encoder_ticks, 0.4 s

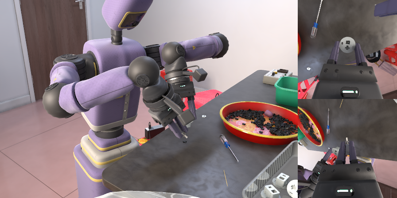R joints 101 29 -62 78 -83 88 50, 485 -42 843, 11 51 -85, 2 -86 -51, 8. L joints 124 32 -92 117 81 -82 -106, 419 32 831, 47 -9 -88, -21 -98 -1, 38. Torso joints 133. Camera 908 -423 1152, -76 52 -38, 56 83 1
3196,2383,1342,2939,1100,3044,2617,8,3457,2412,1004,3382,2967,1112,847,38,133

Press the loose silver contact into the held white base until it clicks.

3215,2353,1381,2854,1262,3124,2893,6,3440,2535,1090,3441,3035,1227,464,33,133
